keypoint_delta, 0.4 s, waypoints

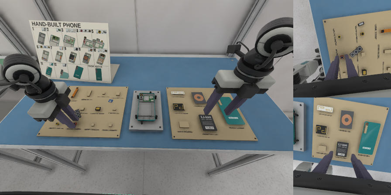R 259 361 243, -1 100 0, 100 1 -2, 66. L -301 433 237, 0 100 0, 0 0 100, 22. Base. Head 2 50. Camera 460, 0 76 65, 100 0 0

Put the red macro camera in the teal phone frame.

R500500500 L500504500500500487500500513 B500500500
